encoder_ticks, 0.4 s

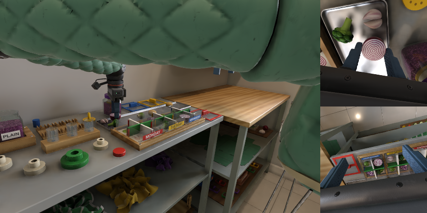R joints 98 38 -78 144 -73 95 -72, 410 -60 1109, 0 0 -100, 0 100 0, 110. L joints 91 40 -102 100 88 -78 -51, 790 155 880, -1 0 -100, 93 -37 -1, 45. Torso joints 650. Base. Camera 112 603 1164, 65 -71 -29, -72 -69 6
3165,2477,1158,3686,1217,3125,1224,110,3083,2502,883,3190,3052,1158,1467,45,650,0,0,2048

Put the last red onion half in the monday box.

3166,2477,1159,3686,1219,3126,1224,110,3127,2517,900,3231,3088,1119,1444,43,649,0,0,2048
